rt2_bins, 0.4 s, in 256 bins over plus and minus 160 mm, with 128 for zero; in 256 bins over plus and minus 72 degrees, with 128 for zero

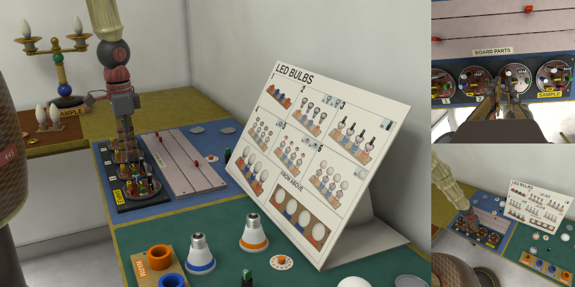R 356 283 839, 1 0 -100, 44 -90 0, 10. Base. Camera 735 -705 1286, -13 91 -39, 99 11 -6

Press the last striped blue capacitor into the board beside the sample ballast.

0 129 128 120 128 128 127 255 128 128 128
